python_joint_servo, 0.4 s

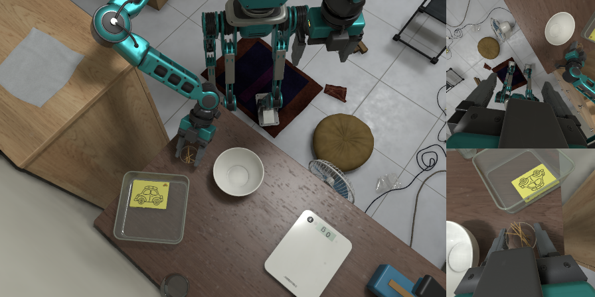R joints 86 41 -122 103 -147 71 -61, 522 -271 50, 57 -36 -74, -53 -85 0, 54. L joints 132 17 -109 82 -50 92 -121, 438 51 408, 0 0 -100, 0 -100 0, 94. Torso joints 190. Camera 850 -195 1024, -33 3 -94, 9 100 0
right.servo_j([1.494, 0.716, -2.133, 1.793, -2.564, 1.243, -1.066])
right.gripper.move(0.054)
left.servo_j([2.307, 0.292, -1.895, 1.430, -0.871, 1.608, -2.108])
left.gripper.move(0.094)
torso.move(0.190)

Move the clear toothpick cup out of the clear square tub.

right.servo_j([1.453, 0.696, -2.139, 1.753, -2.593, 1.219, -1.046])
right.gripper.move(0.049)
left.servo_j([2.306, 0.292, -1.896, 1.428, -0.871, 1.608, -2.109])
